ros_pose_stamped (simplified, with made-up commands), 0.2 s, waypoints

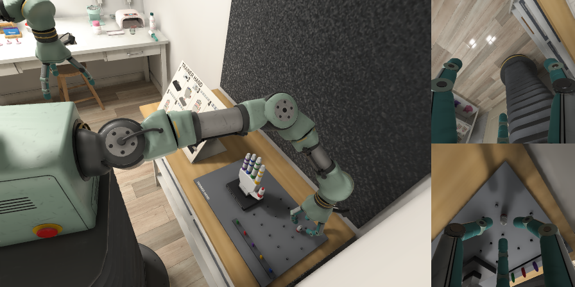R -73 -756 70, 0 1 -100, -55 84 1, 41, tips 0 -29 146, 25 14 147, -25 14 146. L 482 -14 337, 0 0 -100, 0 -100 0, 142, tips 0 82 147, 71 -41 147, -71 -41 147. Base. Camera -326 -276 820, 65 -26 -71, -27 -96 11
right_pose: {position: {x: -0.0728, y: -0.7563, z: 0.0696}, orientation: {x: -0.286, y: 0.958, z: 0.003, w: 0.000}}
right_gripper: {position: 0.0414}
right_thumb: {thumb_x: 0.0000, thumb_y: -0.0288, thumb_z: 0.1464}
right_index: {index_x: 0.0250, index_y: 0.0141, index_z: 0.1468}
right_middle: {middle_x: -0.0248, middle_y: 0.0142, middle_z: 0.1465}
left_pose: {position: {x: 0.4815, y: -0.0137, z: 0.3367}, orientation: {x: -1.000, y: 0.000, z: 0.001, w: 0.001}}
left_gripper: {position: 0.1421}
left_thumb: {thumb_x: 0.0000, thumb_y: 0.0820, thumb_z: 0.1466}
left_index: {index_x: 0.0711, index_y: -0.0410, index_z: 0.1465}
left_middle: {middle_x: -0.0711, middle_y: -0.0410, middle_z: 0.1465}
base: {forward: 0.0000, left: 0.0000, turn_left: 0.000}

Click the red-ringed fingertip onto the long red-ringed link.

right_pose: {position: {x: -0.0740, y: -0.7568, z: 0.0623}, orientation: {x: -0.312, y: 0.950, z: 0.000, w: 0.000}}
right_gripper: {position: 0.0412}
right_thumb: {thumb_x: 0.0000, thumb_y: -0.0289, thumb_z: 0.1463}
right_index: {index_x: 0.0245, index_y: 0.0148, index_z: 0.1466}
right_middle: {middle_x: -0.0250, middle_y: 0.0142, middle_z: 0.1464}
left_pose: {position: {x: 0.4817, y: -0.0137, z: 0.3366}, orientation: {x: -1.000, y: 0.000, z: 0.001, w: 0.001}}
